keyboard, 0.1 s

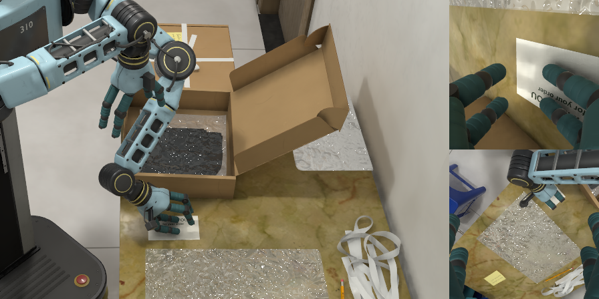R -94 1029 1116, 0 100 0, 64 0 77, 112, tips 19 -66 131, 19 66 131, -19 66 131, -19 -66 131. L 26 1424 1159, 72 70 7, -69 72 -7, 32, tips 19 24 131, 19 -24 131, -19 -24 131, -19 24 131. Camera 1453, 7 71 70, 100 -9 0

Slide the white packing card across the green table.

L> a10 z3
